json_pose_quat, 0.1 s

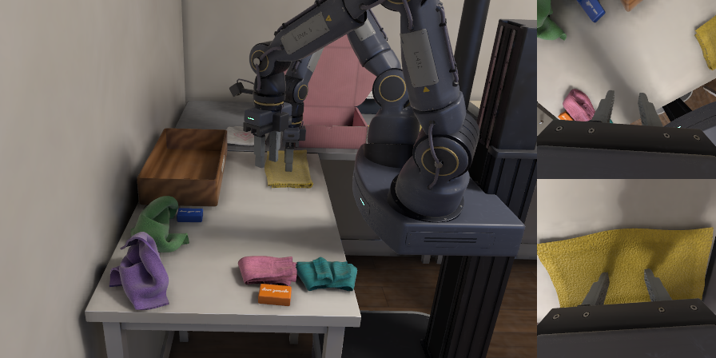R 340 -244 792, 0 0 -100, -1 -100 0, 56. L 413 88 943, 0 0 -100, -65 -76 0, 38. Base. Camera 440 1113 1371, -3 -91 -42, -100 2 3
{"right": {"position": [0.340, -0.244, 0.792], "rotation": [0.001, -1.000, 0.005, 0.000], "gripper": 0.056}, "left": {"position": [0.413, 0.088, 0.943], "rotation": [0.002, -0.939, 0.345, 0.000], "gripper": 0.038}, "base": [0.000, 0.000, 0.000]}

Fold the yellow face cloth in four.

{"right": {"position": [0.339, -0.245, 0.789]}}
